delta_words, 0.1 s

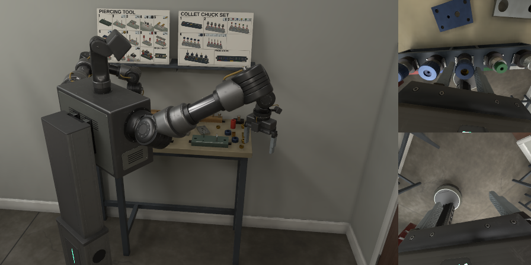R 248 715 1270, 0 100 0, 73 0 -68, 110. L -341 923 1875, 0 100 0, 93 0 -37, 47. Base. Camera 1032, 1 46 89, 100 -1 0

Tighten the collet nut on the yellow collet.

R right 0 L right 0 ccw 32 B500500500
